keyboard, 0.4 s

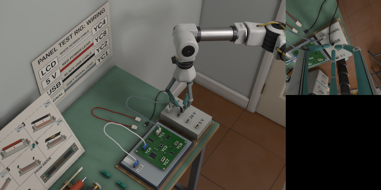R 164 1334 1036, 3 99 -14, 100 -4 -7, 17, tips 0 -22 200, 10 6 199, -10 6 200. Base. Camera 1437, 0 78 63, 100 0 0

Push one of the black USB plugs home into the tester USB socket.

> d2 f13 k1 q3
